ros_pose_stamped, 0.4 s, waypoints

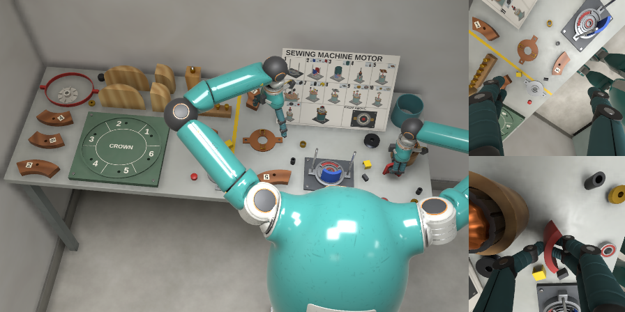R 420 -235 49, 0 0 -100, -100 -1 0, 6, tips 0 -11 144, 12 13 146, -12 11 146. L 411 221 306, 1 0 -100, -79 -61 -1, 126, tips 0 75 145, 12 -74 147, -12 -74 147. Base. Camera -586 227 1668, 52 6 -85, 10 -100 -1
right_pose: {position: {x: 0.4202, y: -0.2352, z: 0.0492}, orientation: {x: 0.712, y: -0.703, z: 0.000, w: 0.001}}
right_gripper: {position: 0.0056}
right_thumb: {thumb_x: 0.0000, thumb_y: -0.0108, thumb_z: 0.1444}
right_index: {index_x: 0.0115, index_y: 0.0128, index_z: 0.1462}
right_middle: {middle_x: -0.0115, middle_y: 0.0110, middle_z: 0.1463}
left_pose: {position: {x: 0.4108, y: 0.2213, z: 0.3057}, orientation: {x: -0.897, y: 0.442, z: -0.004, w: 0.005}}
left_gripper: {position: 0.1261}
left_thumb: {thumb_x: 0.0000, thumb_y: 0.0753, thumb_z: 0.1454}
left_index: {index_x: 0.0115, index_y: -0.0737, index_z: 0.1468}
left_middle: {middle_x: -0.0115, middle_y: -0.0735, middle_z: 0.1468}
base: {forward: 0.0000, left: 0.0000, turn_left: 0.000}

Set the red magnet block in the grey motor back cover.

right_pose: {position: {x: 0.4311, y: -0.2264, z: 0.0887}, orientation: {x: 0.710, y: -0.704, z: 0.003, w: 0.001}}
right_gripper: {position: 0.0000}
right_thumb: {thumb_x: 0.0000, thumb_y: 0.0183, thumb_z: 0.1264}
right_index: {index_x: 0.0115, index_y: -0.0122, index_z: 0.1343}
right_middle: {middle_x: -0.0115, middle_y: -0.0138, middle_z: 0.1335}
left_pose: {position: {x: 0.4107, y: 0.2213, z: 0.3056}, orientation: {x: -0.897, y: 0.442, z: -0.004, w: 0.005}}
left_gripper: {position: 0.1003}
left_thumb: {thumb_x: 0.0000, thumb_y: 0.0590, thumb_z: 0.1448}
left_index: {index_x: 0.0115, index_y: -0.0560, index_z: 0.1462}
left_middle: {middle_x: -0.0115, middle_y: -0.0559, middle_z: 0.1463}
base: {forward: 0.0002, left: -0.0004, turn_left: 0.000}
